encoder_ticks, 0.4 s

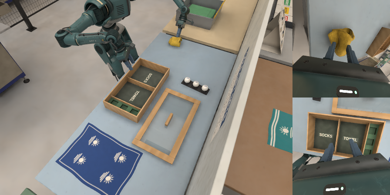R joints 101 90 -92 110 93 -74 0, 435 -422 250, 39 15 -91, 35 -94 0, 50. L joints 74 59 -96 86 119 -56 14, 481 250 63, 3 -57 -82, 4 -82 57, 34. Torso joints 413. Base. Camera 921 -1100 1009, -30 53 -80, 88 48 -2
3200,3071,1005,3305,3109,1203,2051,50,2893,2723,957,3027,3405,1412,2209,34,413,0,0,2048

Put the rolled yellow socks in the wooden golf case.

3200,3071,1005,3305,3109,1203,2051,50,3022,2655,860,3085,3221,1357,2446,82,412,0,0,2048
